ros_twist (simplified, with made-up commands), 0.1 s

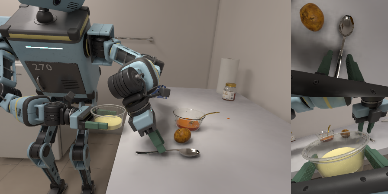R 459 351 792, 11 99 0, 99 -11 0, 103. L 597 528 781, -1 51 -86, 100 1 -1, 32. Camera 1107 474 1074, -96 1 -28, -1 100 5

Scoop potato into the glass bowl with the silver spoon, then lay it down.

right_twist: {linear: {x: 0.000, y: 0.000, z: 0.000}, angular: {x: 0.00, y: 0.00, z: 0.00}}
right_gripper: {position: 0.097}
left_twist: {linear: {x: 0.001, y: 0.005, z: -0.006}, angular: {x: 0.00, y: 0.00, z: 0.00}}
left_gripper: {position: 0.026}
